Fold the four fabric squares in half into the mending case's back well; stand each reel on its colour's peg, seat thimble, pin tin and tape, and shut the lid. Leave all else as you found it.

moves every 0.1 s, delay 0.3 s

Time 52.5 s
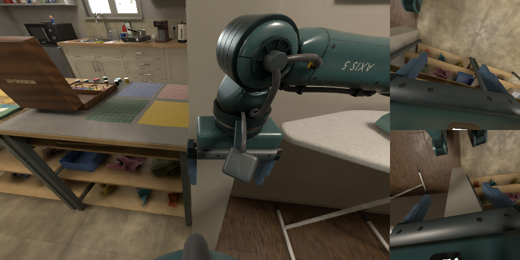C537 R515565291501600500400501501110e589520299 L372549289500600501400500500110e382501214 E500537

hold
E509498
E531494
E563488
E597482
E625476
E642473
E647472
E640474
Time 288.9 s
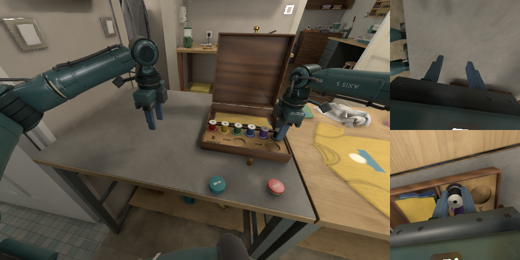C538 R577592354500600500479500402026e601527283 L469575351500600500521500598049e408540313 E512538

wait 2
R500492500
R500485500
R500482500
R500485500
R499487500e498492498
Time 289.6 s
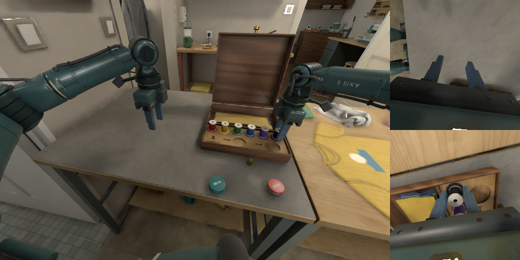C538 R577592354500600499479499402033e601526283 L469575351500600500521500598049e408540313 E512538

R498488499500499500500e498491498
R497489497500497500500
R496489495500495500500
R494492494500493500500
R493495494500492500500
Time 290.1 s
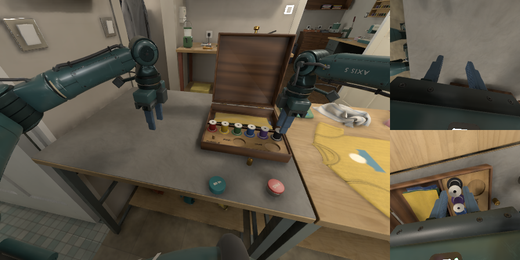C538 R577583354500600500480500402033e600522282 L469575351500600500521500598049e408540313 E512538

R493498493500490500500
R492499493500489500500
R491500492500487500500
R489500491500486500500
R488500490500484500500
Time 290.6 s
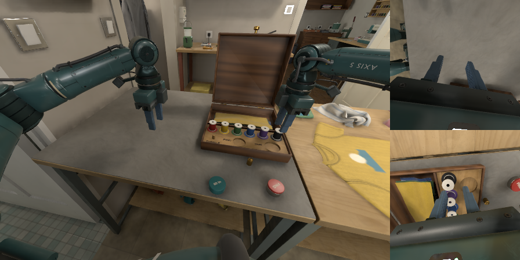C538 R573580350500600500495500400033e601520280 L469575351500600500521500598049e408540313 E512538

R488500490500483500500
R488501490500482500500
R488501490500481500500
R487501490500481500500
R487500490500482500500
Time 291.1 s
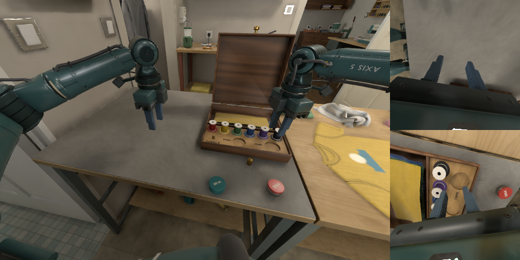C538 R567580345500600500523500403033e603519279 L469575351500600500521500598049e408540313 E512538

R488501490500482500500
R489501491500482500500
R489501491500483500500
R489502492500484500500
R489503492500484500500
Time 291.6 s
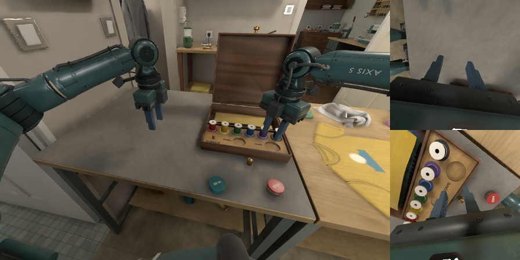C538 R561580340500600500555500416033e604519278 L469575351500600500521500598049e408540313 E512538

R489504492500484500497
R490505492500484500500e499499500
R490505493500484500497
R490506493500484500500
R490507493500484501500
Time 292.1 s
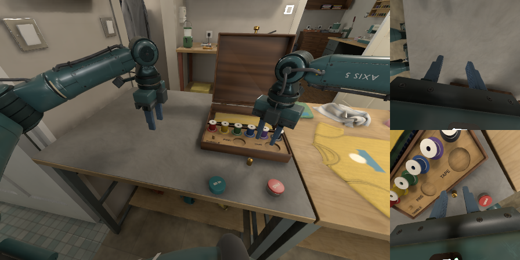C538 R555582336500600500577500436030e604520278 L469575351500600500521500598049e408540313 E512538

R490508493500483501500
R491507493500483500500
R491508493500484500500
R491508494500485500500
R494505496500491500500
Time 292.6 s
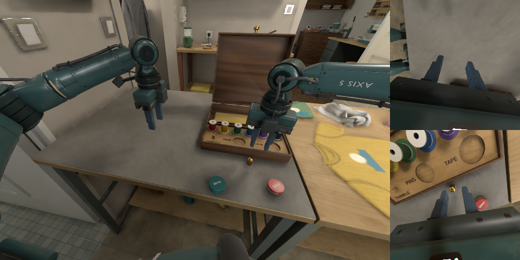C538 R550585332500600500593500463030e604521279 L469575351500600500521500598049e408540313 E512538

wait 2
R501500500500500500500
hold
R500501500
R499504500
R499508501
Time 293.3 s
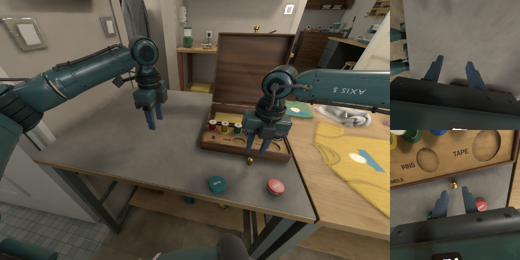C538 R547588330500600500598500479030e603522280 L469575351500600500521500598049e408540313 E512538

R499511501
R498513501
R499514501
R499515501
R500515500
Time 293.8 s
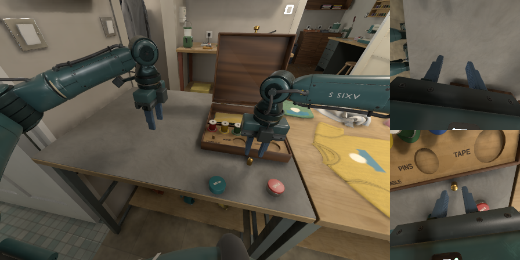C538 R546591330500600500598500479030e603524281 L469575351500600500521500598049e408540313 E512538

R500514500500500500497
R500512500
R500510500
hold
R500501500
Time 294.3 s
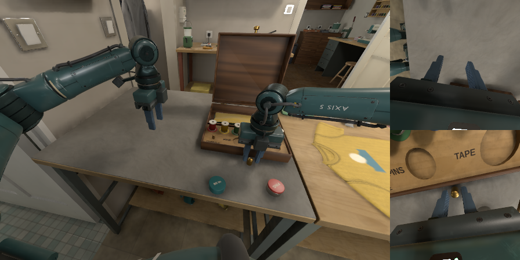C538 R546599330500600500598500479027e602527282 L469575351500600500521500598049e408540313 E512538

hold
R500500500500500500497
hold
R500500500500500500497
hold
R500500500500500500497
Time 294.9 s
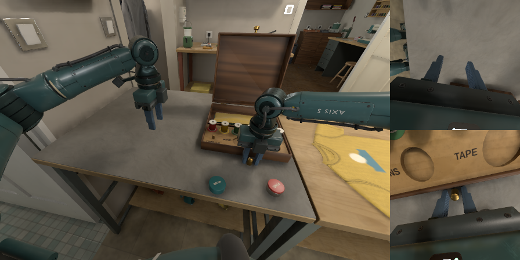C538 R546601330500600500598500479024e602528282 L469575351500600500521500598049e408540313 E512538

hold
R500500500500500500497
hold
hold
hold
hold
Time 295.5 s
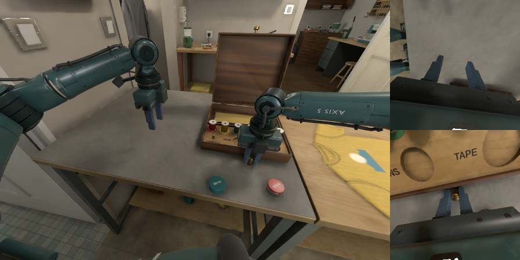C538 R546601330500600500598500479017e602529283 L469575351500600500521500598049e408540313 E512538

hold
R500495500
R500489500
R500484500
R500484500
R500483500
R499482500e499488497
R497481502
R493480505
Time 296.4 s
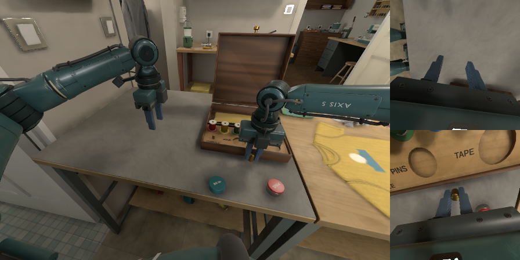C538 R546595330500600500598500479017e603526282 L469575351500600500521500598049e408540313 E512538

R489482509
R487484511
R485488513
R484491514
R482493515
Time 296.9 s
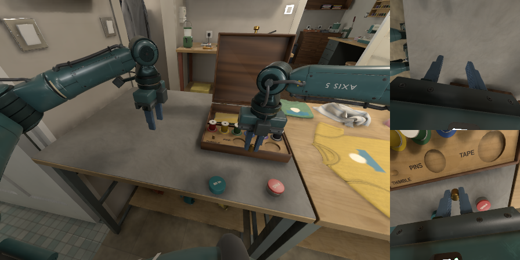C538 R543585332500600500598500479017e600521282 L469575351500600500521500598049e408540313 E512538

R481494515
R481496515
R481498516
R482500515
R483502514
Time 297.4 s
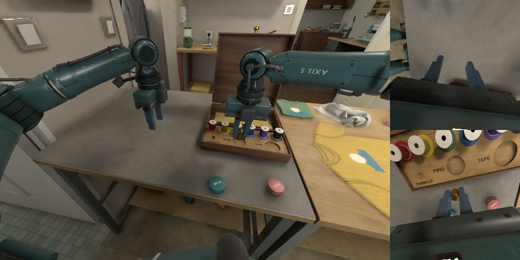C538 R536581339500600500598500479017e589520288 L469575351500600500521500598049e408540313 E512538

R485504513
R485505513
R486504512
R487504511
R490504509
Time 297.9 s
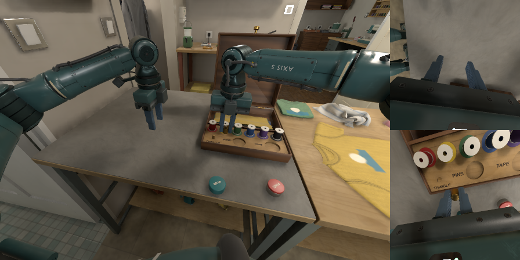C538 R525581347500600499598500479017e577522293 L469575351500600500521500598049e408540313 E512538

R492503507
R495502504
hold
R500500500
hold
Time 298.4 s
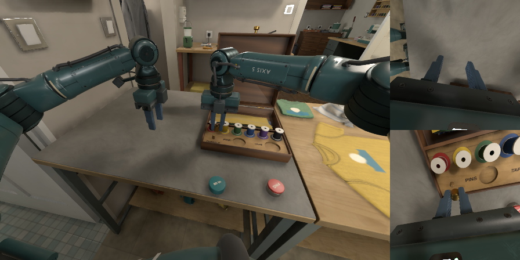C538 R519583353500600500598500479017e568525296 L469575351500600500521500598049e408540313 E512538

hold
R500502501
R500505501
R499507501
R499507501
R499507501
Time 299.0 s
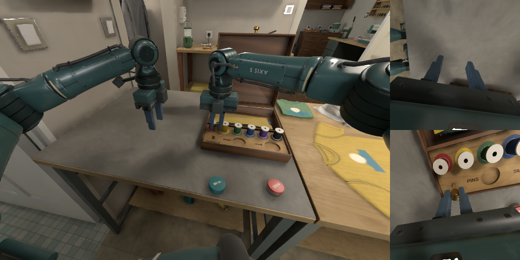C538 R519583353500600500598500479017e568525296 L469575351500600500521500598049e408540313 E512538

R500507501
R500507501
R500507501
R499507500
R500507500
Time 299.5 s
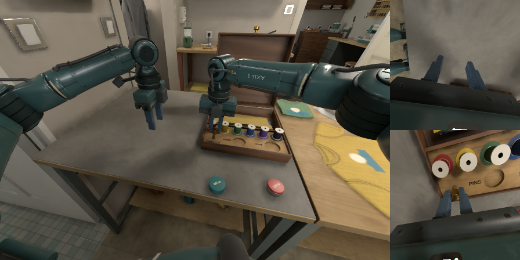C538 R518587354500600500598500479017e567527296 L469575351500600500521500598049e408540313 E512538

R500507500
R500506500
R500504500
R500504500
R500503500
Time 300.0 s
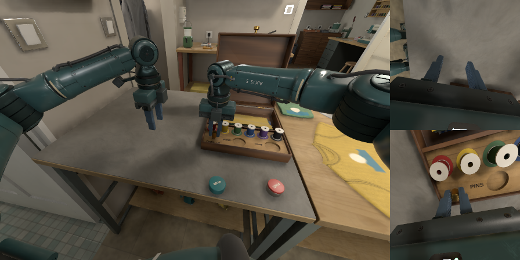C538 R518590354500600500598500479017e567529297 L469575351500600500521500598049e408540313 E512538

R500503500
hold
hold
hold
R500500500500500500507
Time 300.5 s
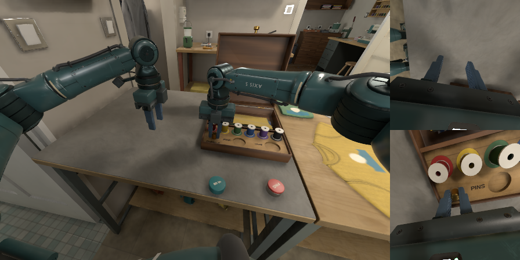C538 R518592354500600500598500479017e567530297 L469575351500600500521500598049e408540313 E512538

hold
hold
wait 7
R500491500
R500483500
R500480499
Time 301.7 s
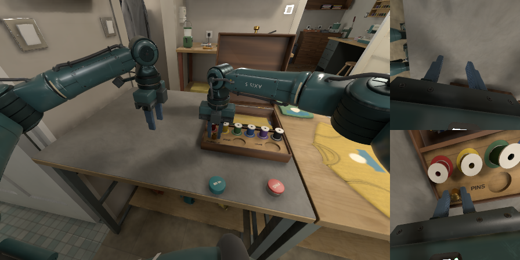C538 R518593354500600500598500479024e567530297 L469575351500600500521500598049e408540313 E512538

R502482498
R508483491
R514485483
R517491478
R518497477500500500504
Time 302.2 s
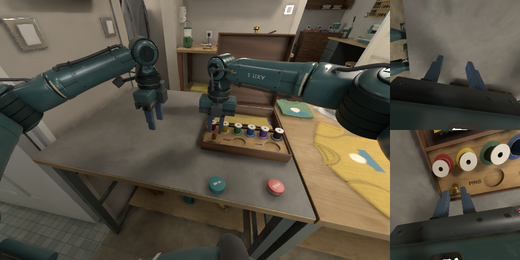C538 R518585353500600500598500479024e568527296 L469575351500600500521500598049e408540313 E512538

R519500476
R521500475500500500508
R522501474e530492485
R522502473499500500505
R522501473
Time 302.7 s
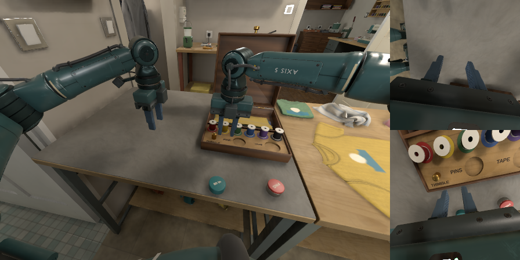C538 R526581344500600500598500479028e583521291 L469575351500600500521500598049e408540313 E512538

R522501473500500500504
R521502474
R520503475499500500504
R520505475499500500500
R520506476500500500504
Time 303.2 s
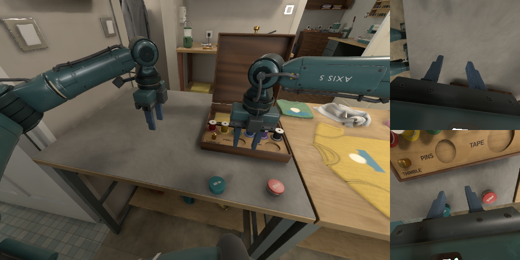C538 R537582330500600500598500479042e598519282 L469575351500600500521500598049e408540313 E512538

R518507478
R516507480499500500503
R515508481
R514508483
R513508485500500499500
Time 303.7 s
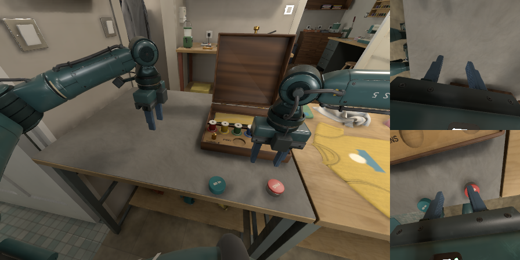C538 R549585316500600501598501479050e611520272 L469575351500600500521500598049e407540313 E512538

R511506487
R506503492
R502501498500500500503
hold
hold
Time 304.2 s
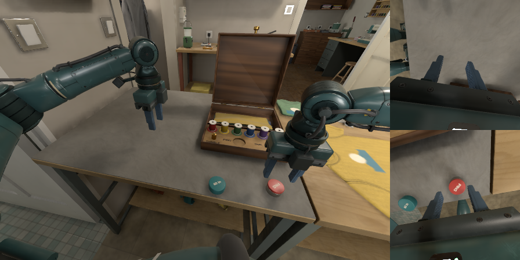C538 R556588307500600500598500479053e618522265 L469575351500600500521500598049e408540313 E512538

hold
hold
R500504500e499498500
R500508500
R500511501
R500513501
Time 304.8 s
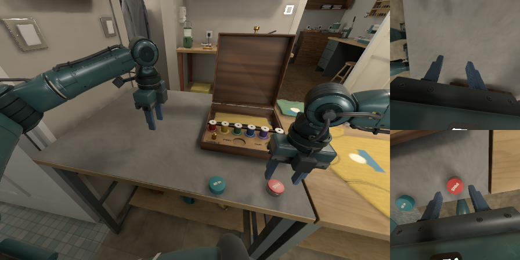C538 R557589306500600500598500479056e619523264 L469575351500600500521500598049e408540313 E512538

R500514500
R500514500500500500497
R500512500
R500509500
R500505500
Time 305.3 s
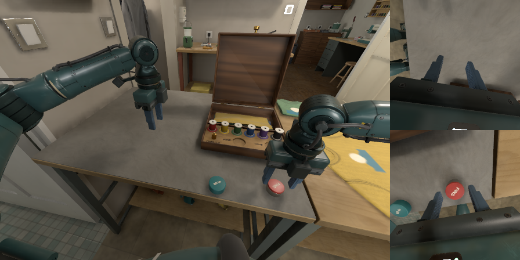C538 R557595307500600500598500479056e618524265 L469575351500600500521500598049e408540313 E512538

hold
hold
R499500500500500500497
hold
R500500500500500500497
hold
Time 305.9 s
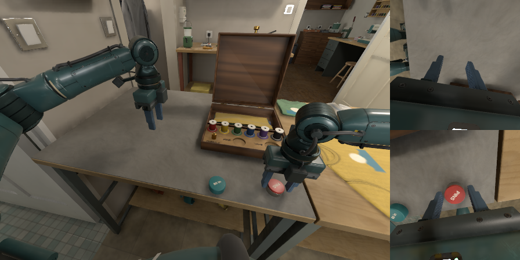C538 R557598307500600500598500479053e618526266 L469575351500600500521500598049e408540313 E512538

R500500500500500500497
hold
R500500500500500500497
hold
R500500500500500500497
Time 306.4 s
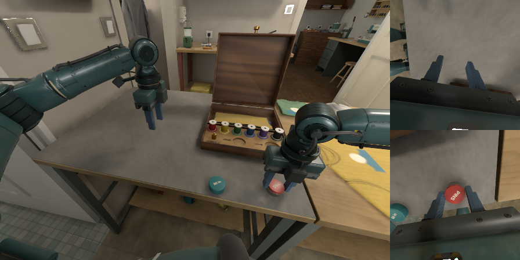C538 R557598307500600500598500479044e618526266 L469575351500600500521500598049e408540313 E512538

hold
R500500500500500500497
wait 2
R500494500
R500487500
R500483500
R500483500
R500483500
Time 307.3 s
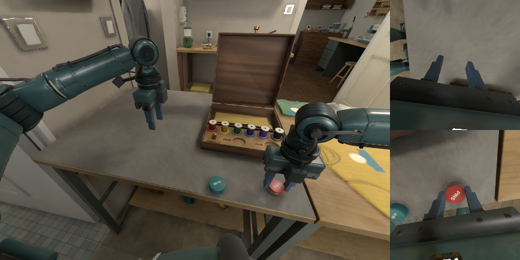C538 R557598307500600500598500479041e618526266 L469575351500600500521500598049e408540313 E512538

R500484501
R497485507
R495487514
R492489520
R491491523e486493514
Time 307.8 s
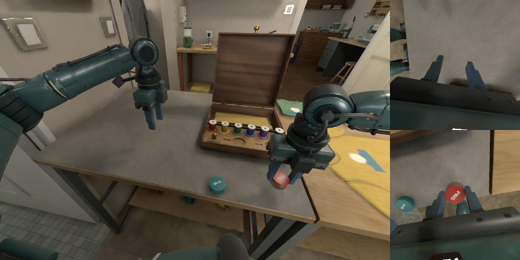C538 R557589307500600500598500479041e618522264 L469575351500600500521500598049e408540313 E512538

R491493523e485493514
R491494524
R491495524
R491495524
R491496524
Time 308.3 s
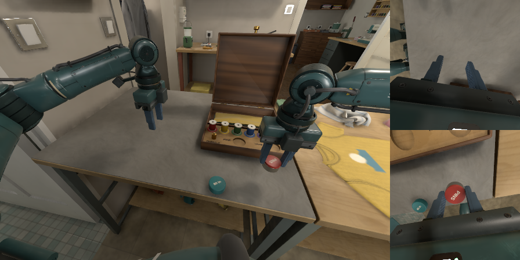C538 R553583317500600500598500479041e612519271 L469575351500600500521500598049e408540313 E512538

R491497524
R491499524
R491500524
R492502523
R492503522
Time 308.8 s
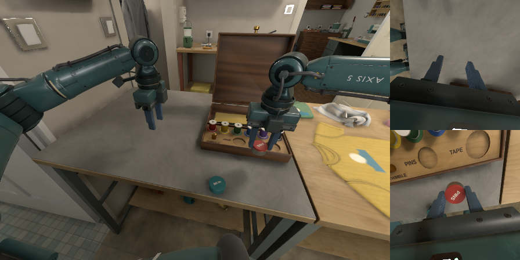C538 R548581330500600500598500479041e603519279 L469575351500600500521500598049e408540313 E512538

R492504520
R493504519
R494504517
R494505515
R496506511
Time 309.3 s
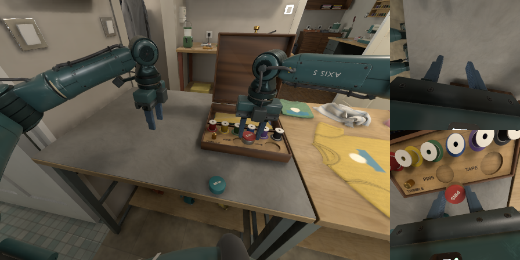C538 R544582341500600500598499479041e594521286 L469575351500600500521500598049e408540313 E512538

R498507507
R499506504
hold
hold
hold
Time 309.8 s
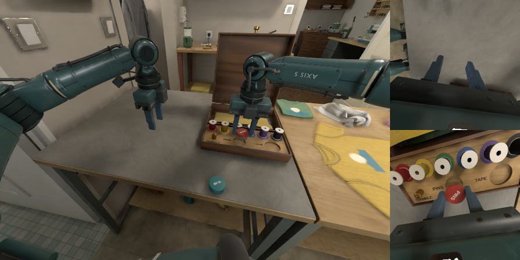C538 R541585348501600500598499479041e588524290 L469575351500600500521500598049e408540313 E512538

R500501500
R500503500
R500505499
R500505500
R500506500
R500506500
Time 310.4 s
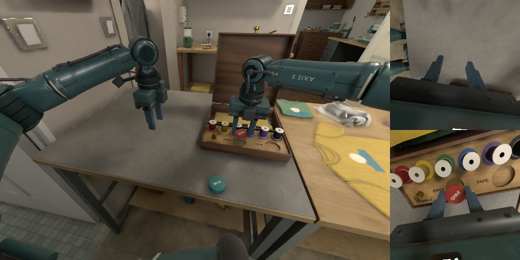C538 R541586349501600500598500479041e588525290 L469575351500600500521500598049e408540313 E512538

R500506500
R500506500
R500507500
R500506500
R500505500
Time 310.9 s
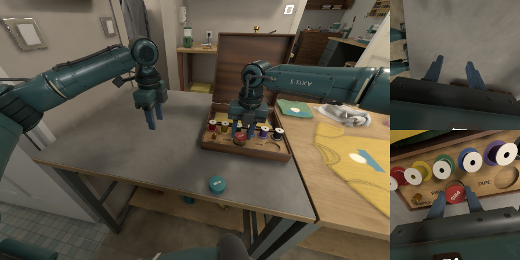C538 R541589349501600500598500479041e588526290 L469575351500600500521500598049e408540313 E512538

R500503500
R500502500
hold
hold
hold
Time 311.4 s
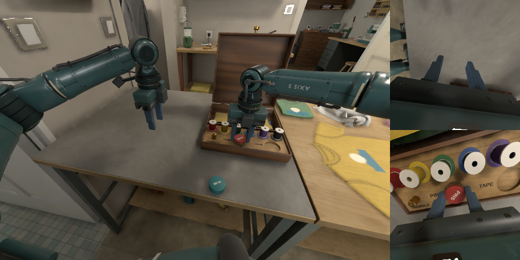C538 R541592349501600500598499479041e588528290 L469575351500600500521500598049e408540313 E512538

R500500500500500501508
hold
hold
hold
hold
hold
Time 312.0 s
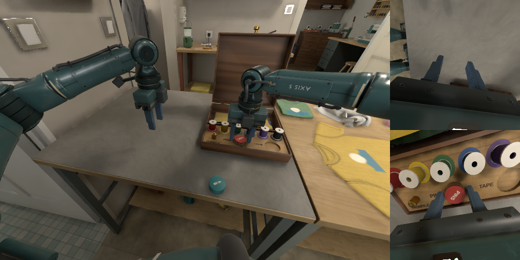C538 R541592349500600500598500479049e589528290 L469575351500600500521500598049e408540313 E512538

R500492500
R500485500
R500481500
R499483499
R496485493
R491487485
R488491480
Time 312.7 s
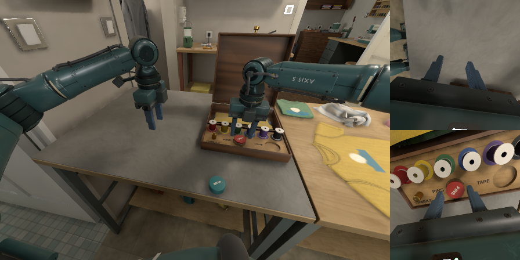C538 R541586349500600500598500479049e588526290 L469575351500600500521500598049e408540313 E512538

R487497478500500500503
R486500476e503491496
R485501475499500500504
R484501474
R484501474500500500500
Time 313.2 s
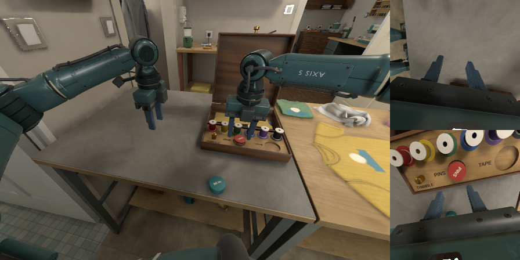C538 R536582341500600500598500479049e590521288 L469575351500600500521500598049e408540313 E512538

R485501474
R485502475500500500503
R486504476
R486505477
R487507479
